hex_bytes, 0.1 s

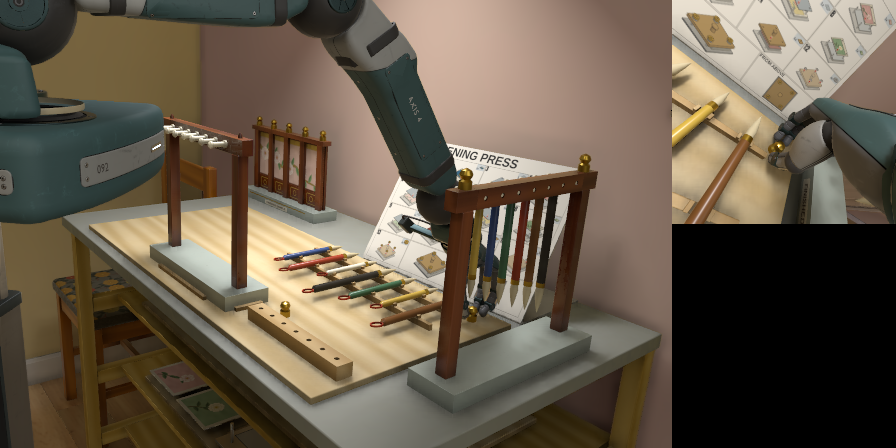R 256 429 1003, -1 100 0, 84 1 54, 20, tips 15 29 124, 24 64 126, 6 64 125. Base. Camera 462, 1 28 96, 100 -5 0

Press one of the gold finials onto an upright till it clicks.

7FD80580E800800800E0880181C8018007D98018007D4801800800800
